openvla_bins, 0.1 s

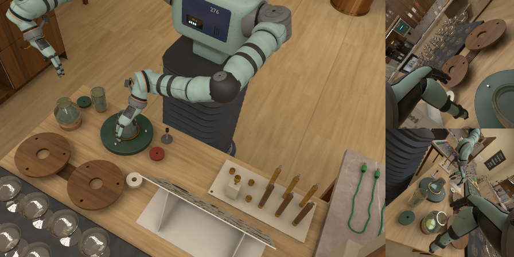R -513 -229 1239, -8 62 78, 73 58 -38, 81, tips 13 -10 103, 18 89 104, 3 90 105. L -233 10 1192, -8 61 79, 53 -64 55, 74, tips 13 4 105, 18 -82 106, 3 -82 106. Base. Camera 1115, 8 -61 -79

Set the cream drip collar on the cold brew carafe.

128 128 128 128 128 128 255 128 128 128 128 128 128 128 128 128 130 141 127 129 120 117 235 128 128 128 128 128 128 128 128 128 128 128 128
